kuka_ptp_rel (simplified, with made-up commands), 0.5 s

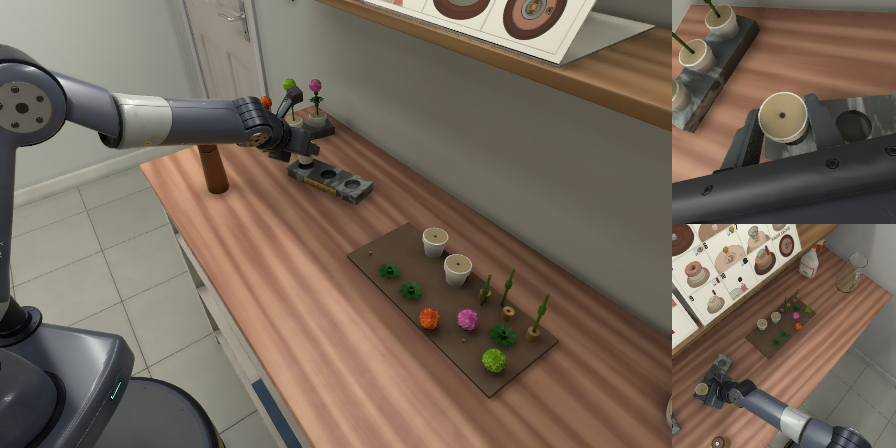R joints -55 43 69 36 25 134, 405 597 68, 20 73 -66, 96 -27 0, 42. Torso joints 274. Base. Camera 653 -194 568, -17 73 -66, 98 19 -4

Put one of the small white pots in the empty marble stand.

PTP_REL {A1 -0.04, A2 1.17, A3 0.48, A4 2.21, A5 -1.32, A6 -2.40}
GRIP(39.3)
